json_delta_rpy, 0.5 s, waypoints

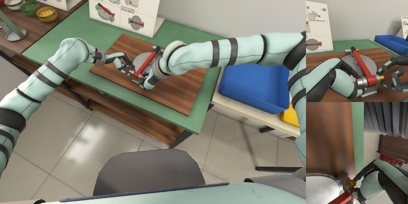R 470 1 69, 72 39 -58, -70 48 -53, 5, tips 12 26 103, 13 51 104, 6 37 59. L 510 49 68, -44 -59 -68, -84 54 9, 8, tips 14 -25 104, 13 -54 105, 6 -37 53. Base. Head -5 54. Camera 152 -5 504, 43 -5 -90, -8 -100 2

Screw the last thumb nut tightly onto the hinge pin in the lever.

{"right": {"position": {"x": 2.2, "y": -1.8, "z": 0.0}, "rotation": {"roll": 19.2, "pitch": 24.2, "yaw": 3.9}, "grip": 0.00, "thumb": {"thumb_x": 6.4, "thumb_y": 30.6, "thumb_z": -14.8}, "index": {"index_x": 6.0, "index_y": -29.0, "index_z": -15.5}, "middle": {"middle_x": 0.0, "middle_y": 0.1, "middle_z": -4.0}}, "left": {"position": {"x": -0.1, "y": -1.6, "z": -0.6}, "rotation": {"roll": 0.0, "pitch": 0.1, "yaw": 0.0}, "grip": 0.00, "thumb": {"thumb_x": 2.0, "thumb_y": -9.9, "thumb_z": -2.9}, "index": {"index_x": 1.4, "index_y": 10.2, "index_z": -3.0}, "middle": {"middle_x": 0.0, "middle_y": -0.1, "middle_z": 0.0}}, "head": {"pan": 0.0, "tilt": -0.1}}
